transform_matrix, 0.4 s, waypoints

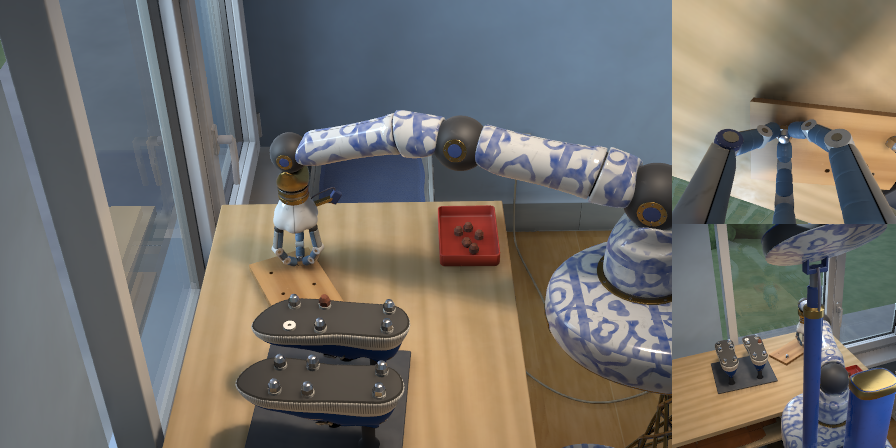R 690 -183 32, 0 0 -100, -3 100 0, 12, tips 0 -13 146, 13 7 145, -12 8 145. Base. Camera 473 1354 1278, 7 -80 -60, -100 -5 -6
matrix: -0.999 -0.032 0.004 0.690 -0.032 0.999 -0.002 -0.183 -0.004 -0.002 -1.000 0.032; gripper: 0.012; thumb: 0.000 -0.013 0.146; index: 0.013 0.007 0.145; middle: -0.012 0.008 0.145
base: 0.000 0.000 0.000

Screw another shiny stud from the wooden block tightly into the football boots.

matrix: -0.984 -0.177 0.005 0.689 -0.177 0.984 -0.002 -0.176 -0.005 -0.003 -1.000 0.067; gripper: 0.000; thumb: 0.000 -0.002 0.140; index: -0.001 0.000 0.138; middle: 0.001 -0.001 0.137
